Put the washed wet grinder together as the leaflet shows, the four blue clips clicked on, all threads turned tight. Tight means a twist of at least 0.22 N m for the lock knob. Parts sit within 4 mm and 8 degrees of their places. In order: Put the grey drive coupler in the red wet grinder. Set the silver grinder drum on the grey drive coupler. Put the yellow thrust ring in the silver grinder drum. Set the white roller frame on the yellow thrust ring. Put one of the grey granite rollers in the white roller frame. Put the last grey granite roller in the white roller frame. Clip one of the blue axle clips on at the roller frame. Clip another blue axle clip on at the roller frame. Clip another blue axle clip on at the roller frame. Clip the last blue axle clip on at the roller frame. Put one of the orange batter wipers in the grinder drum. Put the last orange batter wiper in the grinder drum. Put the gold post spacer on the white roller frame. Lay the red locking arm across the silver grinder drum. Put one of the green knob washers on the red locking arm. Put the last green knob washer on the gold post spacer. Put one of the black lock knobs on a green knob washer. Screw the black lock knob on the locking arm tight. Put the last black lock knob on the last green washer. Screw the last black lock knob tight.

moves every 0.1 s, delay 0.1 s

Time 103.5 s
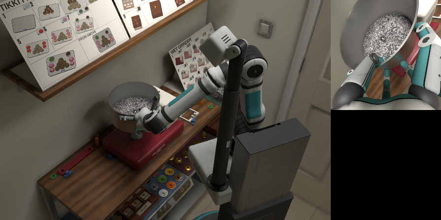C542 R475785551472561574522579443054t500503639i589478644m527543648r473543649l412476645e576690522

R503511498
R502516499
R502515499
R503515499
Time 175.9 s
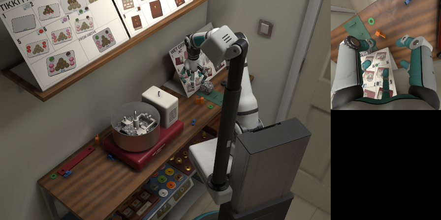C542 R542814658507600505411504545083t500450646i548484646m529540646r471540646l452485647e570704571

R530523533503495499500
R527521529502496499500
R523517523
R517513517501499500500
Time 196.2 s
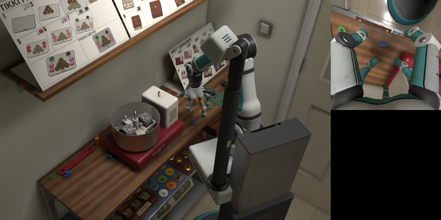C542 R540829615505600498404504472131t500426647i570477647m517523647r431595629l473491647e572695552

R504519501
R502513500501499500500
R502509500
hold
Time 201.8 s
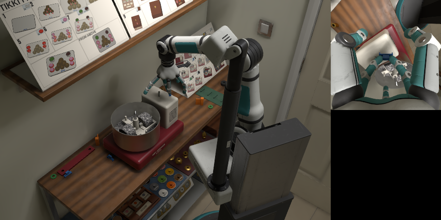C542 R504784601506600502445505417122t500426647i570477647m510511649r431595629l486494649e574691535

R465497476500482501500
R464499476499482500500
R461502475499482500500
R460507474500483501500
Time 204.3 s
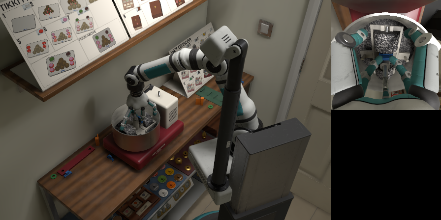C542 R471809579504600504494504400122t500426647i570477647m510511649r431595629l486494649e551698540

R501504500
R502504499
R502504499
R501504500
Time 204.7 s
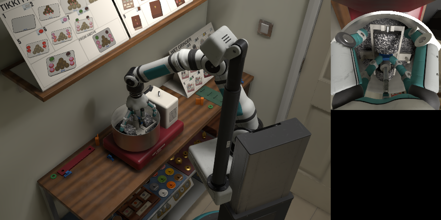C542 R470811579504600504494504400122t500426647i570477647m510511649r431595629l486494649e550699540

R501504500
R501504499
R502504499
R502504499
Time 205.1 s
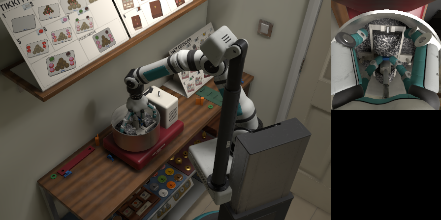C542 R470813579504600504494504400122t500426647i570477647m510511649r431595629l486494649e549699541

R502505500
R501507500
R502509500
R502510500
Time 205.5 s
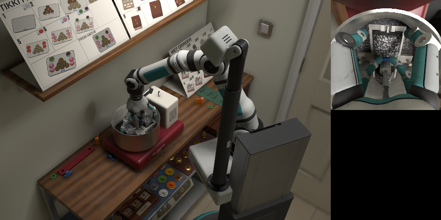C542 R470814579503600504494504400121t500426647i570477647m511511649r431595629l487493648e549699541

R502512500
R501499500
R502499501
hold
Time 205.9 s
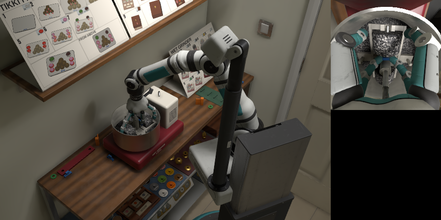C542 R470814579503600504494504400122t500426647i570477647m511510648r431595629l488493648e549699541

hold
hold
hold
R502498499
R502496499
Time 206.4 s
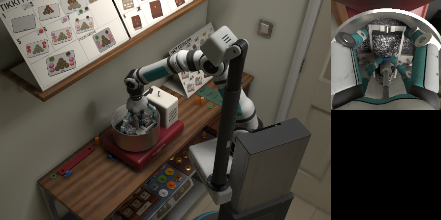C542 R470814579504600504494504400122t500426647i570477647m511511649r431595629l488493648e549699541

R502494500
R502493500
hold
R501495499
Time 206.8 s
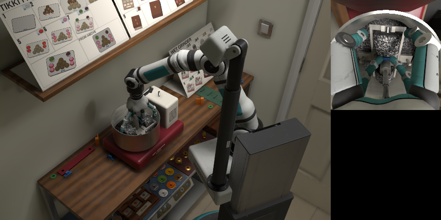C542 R470812579504600504494504400122t500426647i570477647m510512649r431595629l487494649e549699541

hold
hold
Rm503504501l493498501
Rm504506500l493498500
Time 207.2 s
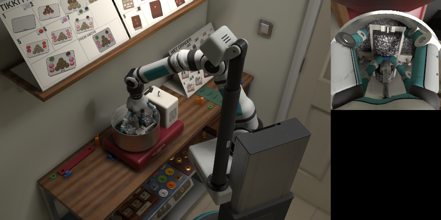C542 R470812579504600504494504400122t500426647i570477647m510512649r431595629l486494649e550699540

hold
Rm503505500l494498500
Rm501503499l496500499
hold
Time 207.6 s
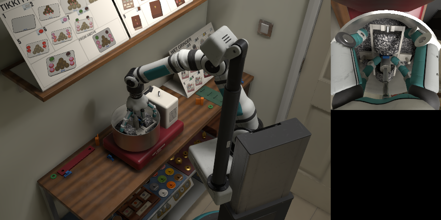C542 R470811579504600504494504400126t500426647i570477647m514517649r431595629l480492649e550699540

Rm500501498l499500498
hold
Rl499500499
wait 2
R501489500
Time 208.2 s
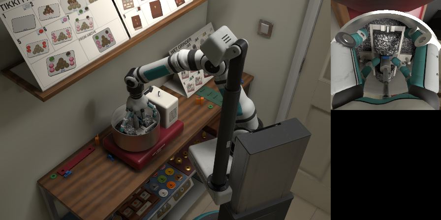C542 R470811579504600504494504400127t500426647i570477647m514519647r431595629l477492647e550699540

R501477500
R502469499
R502468499
R501472499
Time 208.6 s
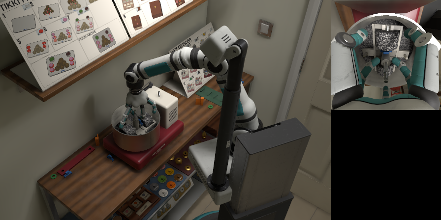C542 R470803579503600504494504400127t500426647i570477647m514519647r431595629l477492647e553697539

R501478500
R502487500
hold
hold
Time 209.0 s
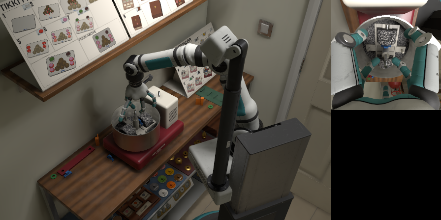C542 R470794579503600504494504400127t500426647i570477647m514519647r431595629l477492647e556696538

hold
Ri492503500m502504500r503496504l496499500
Rr508489510
Rr509488510
Rr509488509
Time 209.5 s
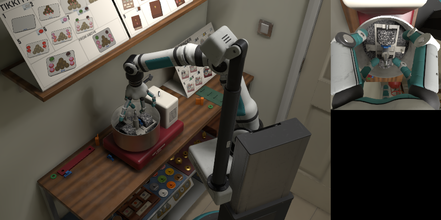C542 R470794579504600504494504400126t500426647i565479647m515522647r434591633l474492647e556696538

R501499499i499500500r509488508
Rr509488507
Rr507490505
Rr505493503
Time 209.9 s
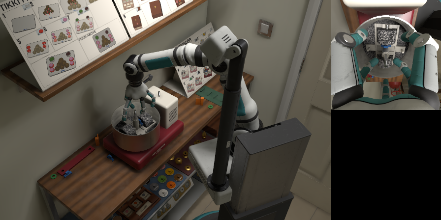C542 R470794579504600504494504400114t500426647i563480647m516523647r445576644l473491647e556696538

Rr504495501
Rr503496501
Rr503496500
Rr503496500
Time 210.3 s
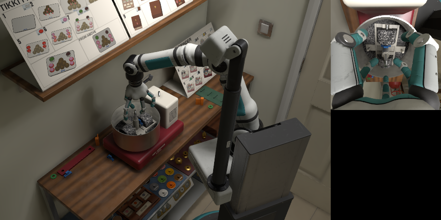C542 R470794579504600504494504400107t500426647i563480647m516523647r451567647l473491647e556696538

R503499500500501500500r503496500
R512498500500503500500r503496500
R524497501500506500500r503496500
R538496503500510500500
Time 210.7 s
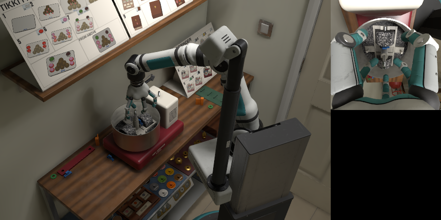C542 R473794579504600504490504401103t500426647i562480647m516523647r455562647l473491647e557695537

R547496506500513500500
R550495513500516500500
R549495520500518500500
R547496526500519500500
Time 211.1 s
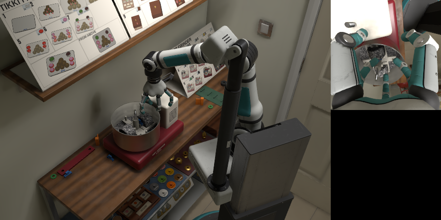C542 R493792584504600503469504405101t500426647i562480647m516523647r456560647l473491647e570691533

R544497529500520500500
R543498532500521500500
R542498534500523499500
R541500535500524499500
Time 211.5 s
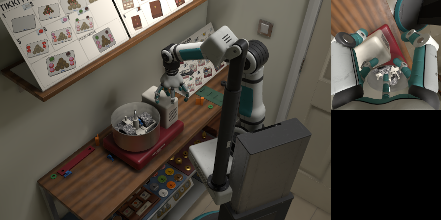C542 R510791595503600501445503417101t500426647i562480647m516523647r456560647l473491647e578690531

R540502536500525500500
R539504537500526500500
R538506537500527500500
R538508537501527500500
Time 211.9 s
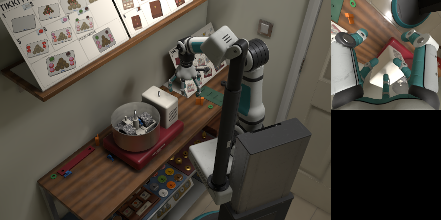C542 R529793613503600499415502448101t500426647i562480647m516523647r456560647l473491647e579690534

R538511537501528499500
R537513537501528499500
R536515537501528500500
R536516536501528500500
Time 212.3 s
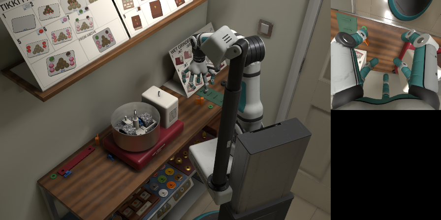C542 R543797627503600498402502483101t500426647i562480647m516523647r456560647l473491647e578692543

R536517536501528500500
R535518536501528500500
R535518535501528500500
R534518535501527500500
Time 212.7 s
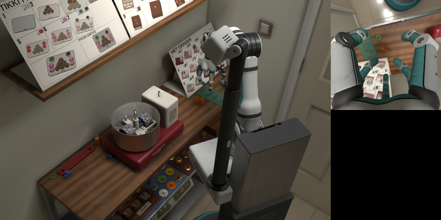C542 R561806645501600497405502531101t500426647i562480647m516523647r456560647l473491647e579696557

R534518535501527500500
R534519535502526499500
R534519535502526499500
R534519535501525500500
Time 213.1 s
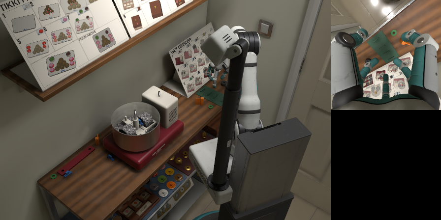C542 R574814659500600498422502562101t500426647i562480647m516523647r456560647l473491647e582703571

R534519535501524500500
R534519535501524500500
R534519535501523500500
R534519535501521499500
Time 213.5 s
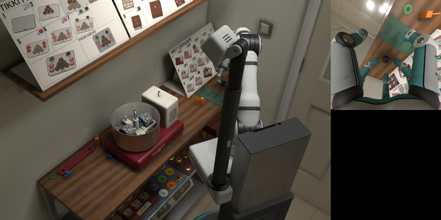C542 R590824677499600498455501589101t500426647i562480647m516523647r456560647l473491647e588714585

R534519535502520499500
R533519534502519500500
R532518533501517500500
R528516530501514499500
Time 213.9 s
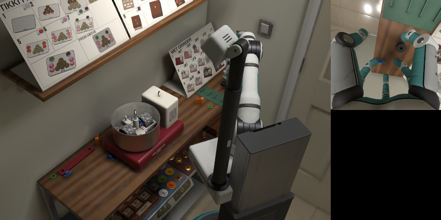C542 R605832693499600499484501599101t500426647i562480647m516523647r456560647l473491647e594729598

R524513525501511499500
R519510519501508500500
R515507514501505500500
R509504509501503499500
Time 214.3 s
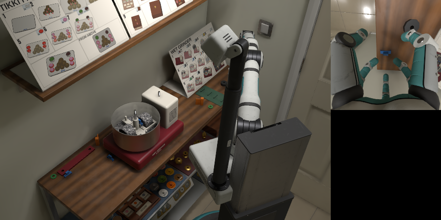C542 R614838703499600499498501600101t500426647i562480647m516523647r456560647l473491647e600747606

R505502506501502499500
R503501502501501500500
R501500499
hold
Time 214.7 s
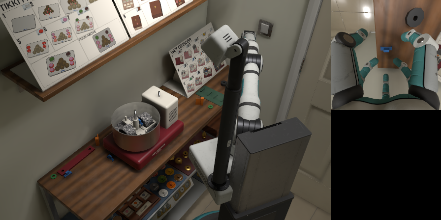C542 R617840706500600500502500600101t500426647i562480647m516523647r456560647l473491647e601753608

hold
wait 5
R498499499
hold
hold
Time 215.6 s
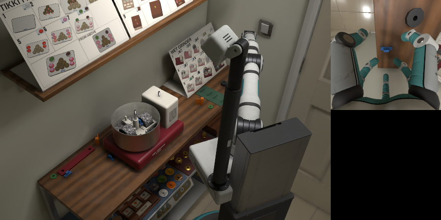C542 R617840706500600500502500600101t500426647i562480647m516523647r456560647l473491647e601753608

hold
R499506498500499500500
R498514497500498500500
R498518497500498500500
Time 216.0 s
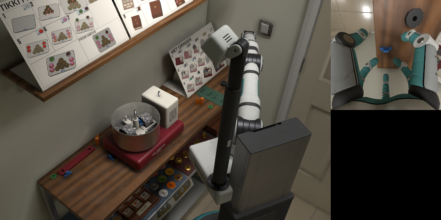C542 R617841706500600500501500600101t500426647i562480647m516523647r456560647l473491647e601753608

R498516498500498500500
R499512498
R499509498
hold
